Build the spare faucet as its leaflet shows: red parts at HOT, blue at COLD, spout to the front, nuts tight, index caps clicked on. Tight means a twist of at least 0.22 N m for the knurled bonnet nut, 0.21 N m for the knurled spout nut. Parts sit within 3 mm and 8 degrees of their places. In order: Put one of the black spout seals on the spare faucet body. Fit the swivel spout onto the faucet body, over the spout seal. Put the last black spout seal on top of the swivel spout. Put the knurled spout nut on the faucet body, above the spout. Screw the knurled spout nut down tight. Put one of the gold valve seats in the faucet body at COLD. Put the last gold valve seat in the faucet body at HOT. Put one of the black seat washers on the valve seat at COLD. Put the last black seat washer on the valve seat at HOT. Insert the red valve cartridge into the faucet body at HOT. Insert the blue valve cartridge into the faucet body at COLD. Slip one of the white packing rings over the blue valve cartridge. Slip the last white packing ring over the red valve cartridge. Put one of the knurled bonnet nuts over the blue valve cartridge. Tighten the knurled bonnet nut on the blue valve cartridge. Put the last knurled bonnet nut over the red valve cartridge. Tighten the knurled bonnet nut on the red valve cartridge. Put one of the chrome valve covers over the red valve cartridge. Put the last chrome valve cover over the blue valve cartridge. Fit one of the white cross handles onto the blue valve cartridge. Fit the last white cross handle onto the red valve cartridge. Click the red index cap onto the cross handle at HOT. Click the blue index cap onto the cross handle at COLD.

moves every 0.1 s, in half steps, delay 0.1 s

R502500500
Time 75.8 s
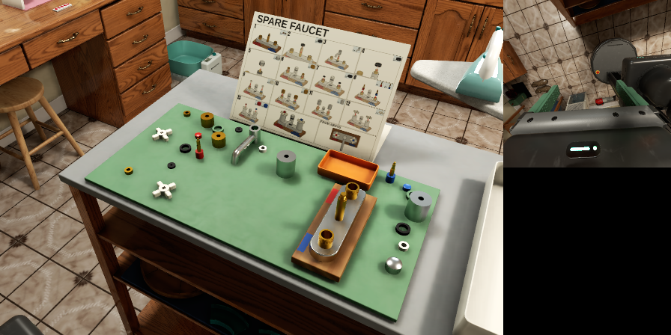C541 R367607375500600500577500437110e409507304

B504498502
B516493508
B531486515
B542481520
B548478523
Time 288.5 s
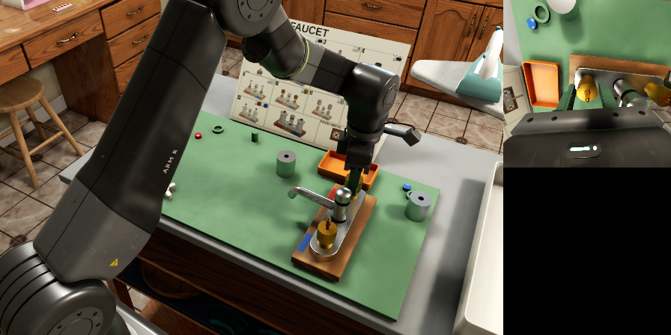C541 R552657415500600500479500402044e491540376

R498498498500390500500
R500498500500390500500
R498498500500390500500
R498498500500392500500
R498498498500392500500
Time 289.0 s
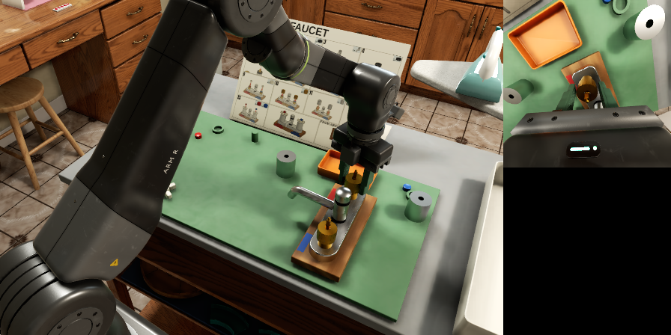C541 R552657415500600500573500432044e491540376

R498498498500390500500
R498498500500390500500
R498498500500392500500
R498498500500392500500
R498498498500390500500
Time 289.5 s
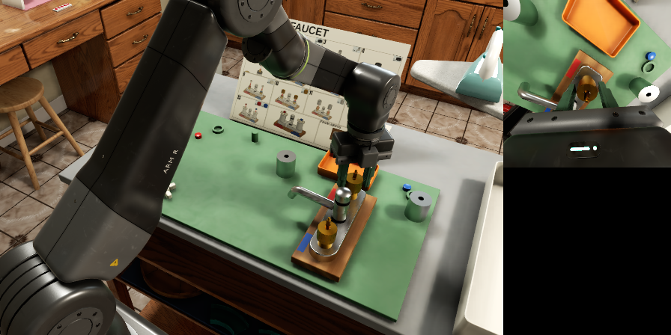C541 R552657415500600500597500526044e491540376

R498498498500390500500
R498498498500390500500
R498498500502390500500
R498498500502392500500
R498498500500392498500
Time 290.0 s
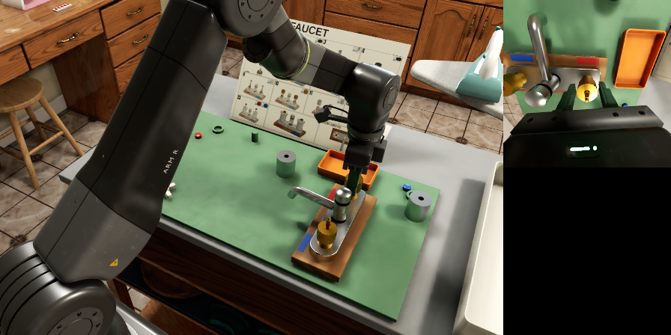C541 R552657415499600500527500596044e491540376

R498498500500390498500
R498498500500398500500
R500498498500436500500
hold
hold
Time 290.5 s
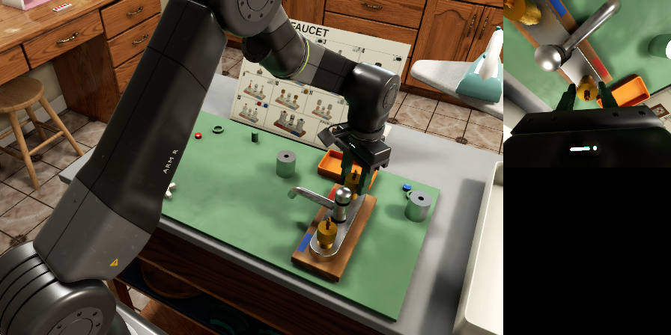C541 R552657415500600500451500587044e491540376

R498498500500500500460
R498498500500500500460
R498498500500500500460
R496498497500500500460
R498498498500500500490
R498498498500500500490
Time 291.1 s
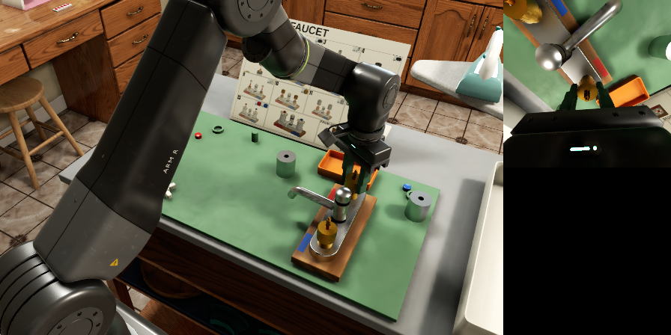C541 R552657415500600500450500587035e491540376

R498498498500508500490
R498500498500546500500
R498500498500586500500
R498500498500606500500
R498500500500610500500
R498500500500610500500
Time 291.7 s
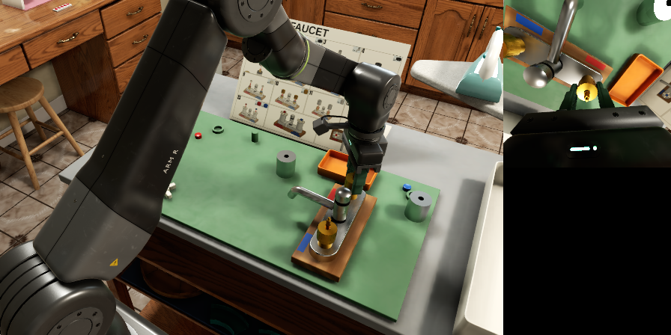C541 R552657415500600500512500599035e491540376

R498500500500608500500
R498500500500608500500
R498500500500610500500
R498500500500610500500
R498500500500610500500
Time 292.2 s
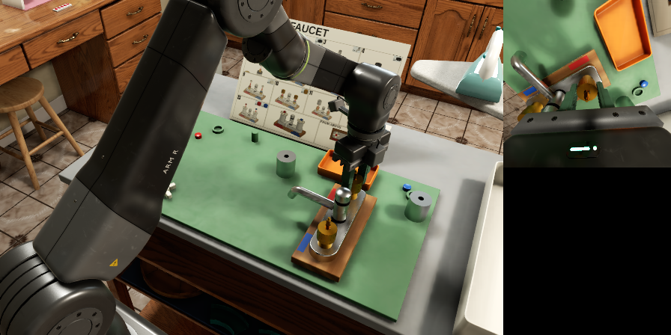C541 R552657415500600500586500551035e491540376

R498500500500610500500
R498500500500608500500
R498500500500608500500
R498500500500610500500
R498500500500610500500
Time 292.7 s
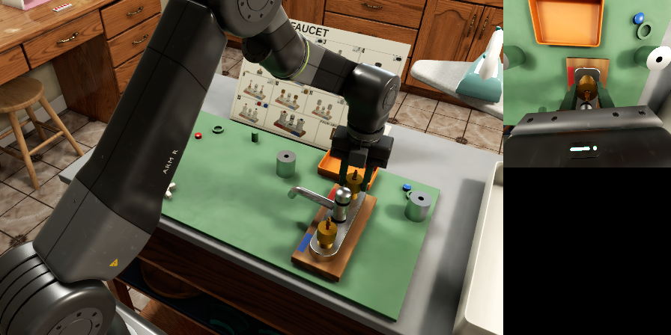C541 R552657415500600500588500453035e491540376

R500500500500610500500
R500500500500610500500
R500500500500610500500
R500500500500608500500
R500500498500608500500
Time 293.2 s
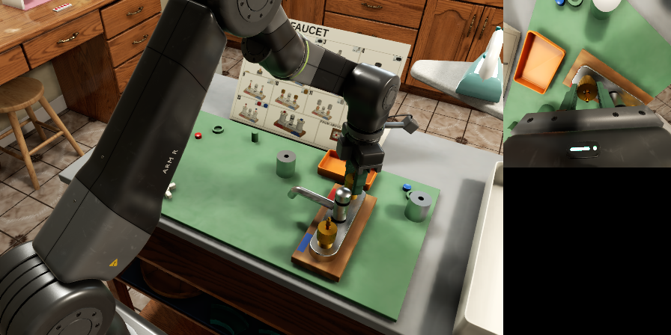C541 R552657415500600500505500400035e491540376

R500500498500610500500
R498500498500610500500
R498500498500610500500
R498500498500610500500
R498500498500610500500
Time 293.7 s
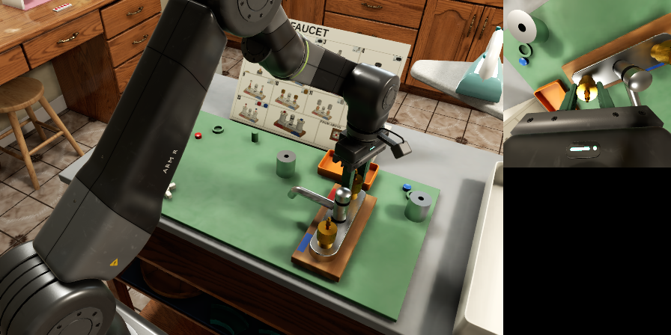C541 R552657415500600500418500443035e491540376

R498500498500608500500
R498500498500608500500
R498500498500602500510
R498500498500564500509
R498500498500524500500
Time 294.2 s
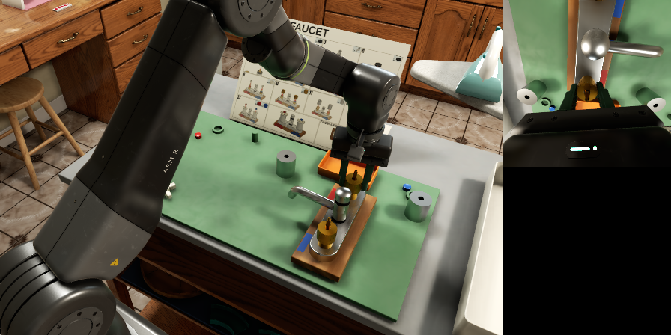C541 R552657415500600500408500539035e491540376

hold
hold
hold
R498498500500454500500
R498498500500408500500
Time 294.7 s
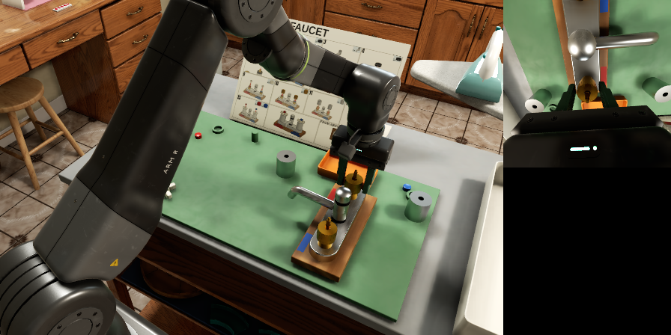C541 R552658415500600500407500536044e491540376

R498498500500392500500
R498498500500392500500
R498498500500390500500
R498498498500390500500
R498498498500390500500
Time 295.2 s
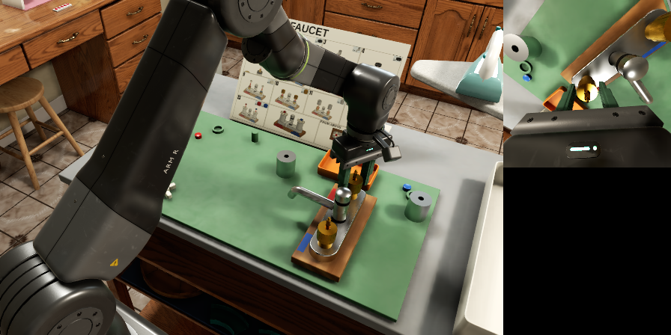C541 R552658415500600500415500448044e491540376

R498498498500392500500
R498498500500392500500
R498498500500390500500
R498498500500390500500
R498498500500390500500
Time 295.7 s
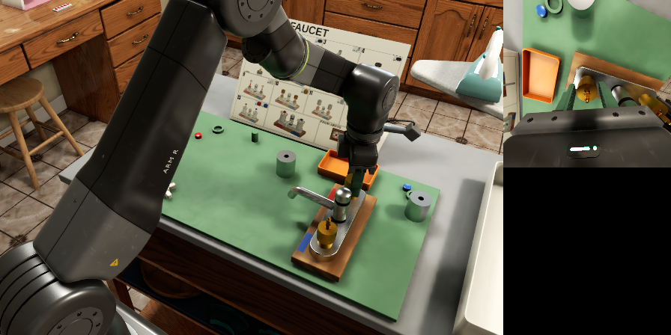C541 R552657415500600500500500400044e491540376

R498498498500392500500
R498498498500392500500
R498498500500390500500
R498498500500390500500
R498500500500392500500
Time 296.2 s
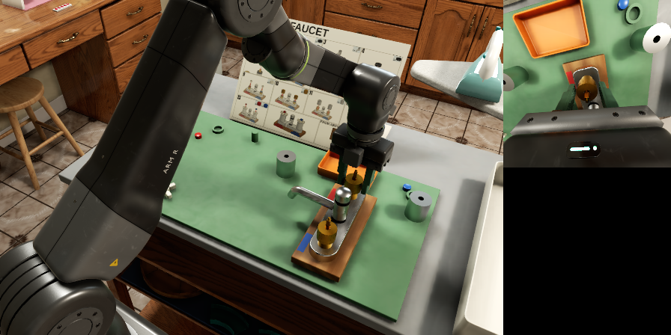C541 R552657415500600500590500457044e491540376

R498500498500392500500
R498498498500390500500
R498498500500390500500
R500498500500390498500
R498498500500390498500
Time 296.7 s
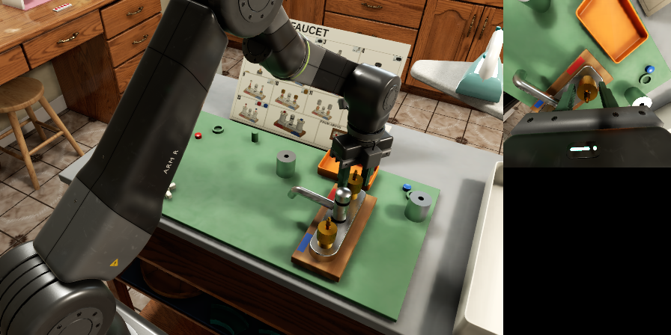C541 R552657415500600500589500546044e491540376

R498498498500392500500
R498498498500392500500
R498498500500390500500
R498498500500390500500
R498500500500392500500
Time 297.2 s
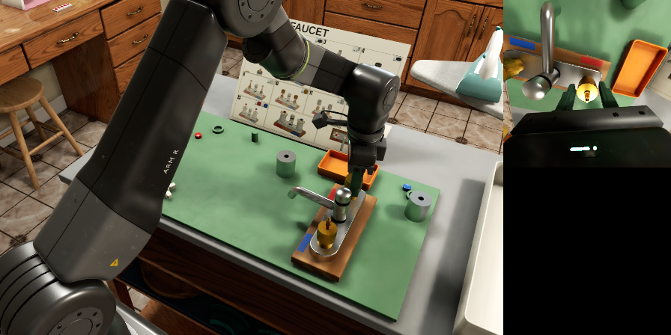C541 R552657415500600500507500600044e491540376

R498500498500400500500
R498498498500436500500
R498498500502476500500
R498498500
R498498498500500500460
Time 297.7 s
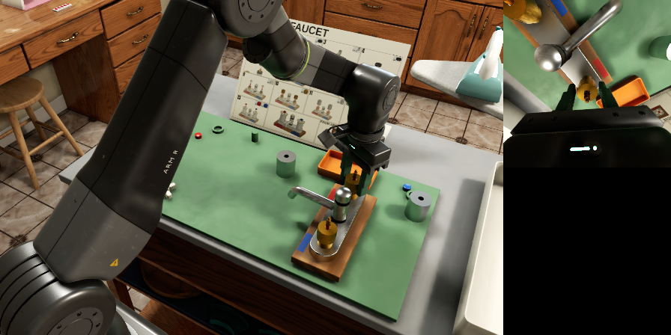C541 R552658415500600500450500587044e491540376

R498498498500500500460
R498498500500502500460
hold
R500498500500500500490
R500498500500500498490
R500498500500508498490
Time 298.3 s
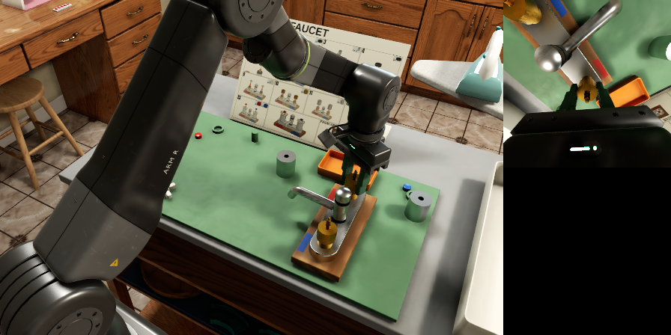C541 R552657415499600500451500587035e491540376

R498498500500546500500
R498498500500586500500
R498498500500604500500
R498498498500608500500
R500498498500610500500
